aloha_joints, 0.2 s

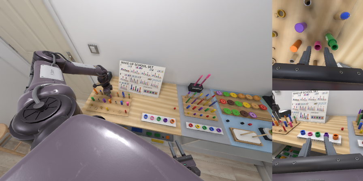R joints 23 62 -113 113 55 9 -144, 302 -102 143, 71 67 -22, 69 -73 0, 33. L joints 80 73 -124 77 -47 6 49, 386 525 62, 0 -1 -100, 76 65 -1, 34. Torso joints 887. Base. Head 34 53. Camera 116 43 770, 50 33 -80, 55 -83 0
[1.398, 1.271, -2.165, 1.349, -0.813, 0.108, 0.848, 0.31, 0.406, 1.089, -1.974, 1.968, 0.960, 0.166, -2.513, 0.30, 0.887, 0.000, 0.000, 0.000, 0.587, 0.921]

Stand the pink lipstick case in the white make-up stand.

[1.340, 1.240, -2.147, 1.309, -0.777, 0.119, 0.852, 0.31, 0.407, 1.092, -1.974, 1.973, 0.959, 0.165, -2.515, 0.30, 0.886, 0.000, 0.000, 0.000, 0.587, 0.921]
